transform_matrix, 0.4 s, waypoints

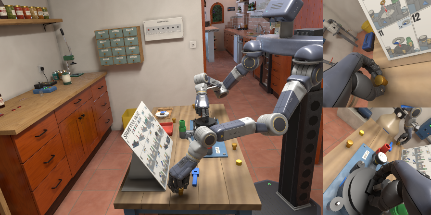R 442 -105 107, 1 1 -100, 36 93 1, 34, tips 15 22 124, 24 71 125, 7 71 125, -10 43 56, -22 42 51. L 732 316 26, 0 0 -100, -100 -9 0, 23, tips 15 -27 125, 24 -65 126, 7 -65 126, -10 -40 66, -21 -39 59. Base. Camera 923 1073 659, -18 -92 -34, -97 23 -10
right matrix: -0.933 0.359 0.013 0.442 0.359 0.933 0.009 -0.105 -0.009 0.013 -1.000 0.107; gripper: 0.034; thumb: 0.015 0.022 0.124; index: 0.024 0.071 0.125; middle: 0.007 0.071 0.125; ring: -0.010 0.043 0.056; little: -0.022 0.042 0.051
left matrix: 0.094 -0.996 0.003 0.732 -0.996 -0.094 0.003 0.316 -0.003 -0.003 -1.000 0.026; gripper: 0.023; thumb: 0.015 -0.027 0.125; index: 0.024 -0.065 0.126; middle: 0.007 -0.065 0.126; ring: -0.010 -0.040 0.066; little: -0.021 -0.039 0.059
base: 0.000 0.000 0.000

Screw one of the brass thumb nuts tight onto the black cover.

right matrix: -0.933 0.359 0.013 0.442 0.359 0.933 0.011 -0.105 -0.009 0.015 -1.000 0.106; gripper: 0.048; thumb: 0.015 0.015 0.124; index: 0.024 0.077 0.125; middle: 0.007 0.078 0.125; ring: -0.010 0.041 0.060; little: -0.022 0.041 0.054
left matrix: 0.094 -0.996 0.003 0.733 -0.996 -0.094 0.004 0.316 -0.004 -0.003 -1.000 0.026; gripper: 0.006; thumb: 0.016 -0.038 0.122; index: 0.023 -0.058 0.124; middle: 0.006 -0.060 0.124; ring: -0.010 -0.041 0.064; little: -0.021 -0.040 0.057
